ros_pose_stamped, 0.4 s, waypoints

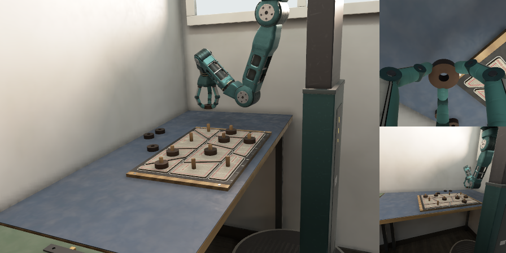R 423 -94 927, 0 -1 -100, -30 95 -1, 39, tips 0 -26 151, 25 14 152, -24 14 151. Base. Camera -350 1371 1287, 50 -82 -27, -86 -50 -6
pose: {position: {x: 0.4225, y: -0.0943, z: 0.9265}, orientation: {x: -0.153, y: 0.988, z: -0.005, w: 0.001}}
gripper: {position: 0.0385}
thumb: {thumb_x: 0.0000, thumb_y: -0.0264, thumb_z: 0.1514}
index: {index_x: 0.0248, index_y: 0.0143, index_z: 0.1516}
middle: {middle_x: -0.0240, middle_y: 0.0138, middle_z: 0.1515}
base: {forward: 0.0000, left: 0.0000, turn_left: 0.000}

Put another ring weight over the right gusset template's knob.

pose: {position: {x: 0.3604, y: 0.0309, z: 0.9085}, orientation: {x: -0.391, y: 0.920, z: 0.002, w: 0.001}}
gripper: {position: 0.0236}
thumb: {thumb_x: 0.0000, thumb_y: -0.0002, thumb_z: 0.1384}
index: {index_x: -0.0076, index_y: -0.0044, index_z: 0.1313}
middle: {middle_x: 0.0091, middle_y: -0.0027, middle_z: 0.1314}
base: {forward: 0.0000, left: 0.0000, turn_left: -0.001}
